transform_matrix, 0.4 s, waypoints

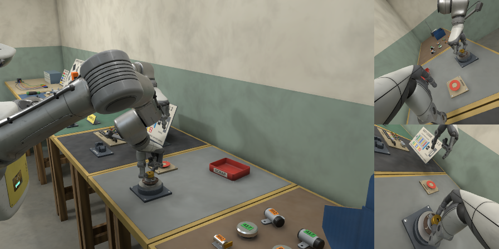R 516 42 64, -1 -1 -100, 68 74 -1, 14, tips 16 30 122, 18 72 124, 7 48 67, -11 46 60. L 585 324 158, 1 -2 -100, -50 87 -2, 44, tips 12 -9 134, 16 -93 135, 7 -47 80, -10 -43 71. Base. Camera 420 -1002 556, 20 93 -29, 98 -22 -1
right matrix: -0.736 0.677 -0.011 0.516 0.677 0.736 -0.006 0.042 0.004 -0.012 -1.000 0.064; gripper: 0.014; thumb: 0.016 0.030 0.122; index: 0.018 0.072 0.124; middle: 0.007 0.048 0.067; ring: -0.011 0.046 0.060
left matrix: -0.866 -0.500 0.005 0.585 -0.500 0.866 -0.018 0.324 0.004 -0.018 -1.000 0.158; gripper: 0.044; thumb: 0.012 -0.009 0.134; index: 0.016 -0.093 0.135; middle: 0.007 -0.047 0.080; ring: -0.010 -0.043 0.071
base: 0.000 0.000 0.000

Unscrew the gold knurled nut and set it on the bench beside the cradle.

right matrix: 0.012 1.000 -0.009 0.517 1.000 -0.012 -0.001 0.042 -0.001 -0.009 -1.000 0.065; gripper: 0.019; thumb: 0.015 0.026 0.122; index: 0.017 0.075 0.124; middle: 0.007 0.048 0.068; ring: -0.011 0.046 0.061
left matrix: -0.866 -0.500 0.005 0.585 -0.500 0.866 -0.017 0.323 0.004 -0.018 -1.000 0.159; index: 0.016 -0.092 0.135; middle: 0.007 -0.047 0.081
